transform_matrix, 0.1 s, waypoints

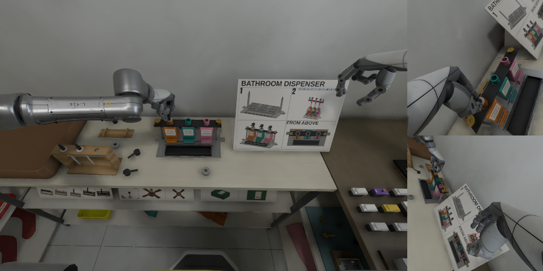R 549 -415 327, 0 0 -100, 82 57 0, 36, tips 14 24 134, 26 77 136, 7 77 135, -11 43 71. L 641 152 145, -1 0 -100, -87 50 1, 3, tips 16 -37 134, 17 -63 136, 7 -49 68, -11 -46 60. Base. Head 1 51. Camera 132 0 651, 63 1 -78, 2 -100 0
right matrix: -0.569 0.822 -0.005 0.549 0.822 0.569 0.002 -0.415 0.005 -0.003 -1.000 0.327; gripper: 0.036; thumb: 0.014 0.024 0.134; index: 0.026 0.077 0.136; middle: 0.007 0.077 0.135; ring: -0.011 0.043 0.071
left matrix: -0.500 -0.866 -0.008 0.641 -0.866 0.500 -0.002 0.152 0.006 0.006 -1.000 0.145; gripper: 0.003; thumb: 0.016 -0.037 0.134; index: 0.017 -0.063 0.136; middle: 0.007 -0.049 0.068; ring: -0.011 -0.046 0.060
base: 0.000 0.000 0.000
head: 0.019 0.885

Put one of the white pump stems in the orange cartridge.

right matrix: -0.569 0.822 -0.005 0.549 0.822 0.569 0.002 -0.414 0.004 -0.003 -1.000 0.327; gripper: 0.037; thumb: 0.014 0.025 0.134; middle: 0.007 0.076 0.135
left matrix: -0.508 -0.861 0.000 0.641 -0.861 0.508 -0.001 0.153 0.001 0.000 -1.000 0.145; gripper: 0.012; thumb: 0.015 -0.030 0.134; index: 0.016 -0.071 0.136; middle: 0.007 -0.047 0.072; ring: -0.011 -0.045 0.064
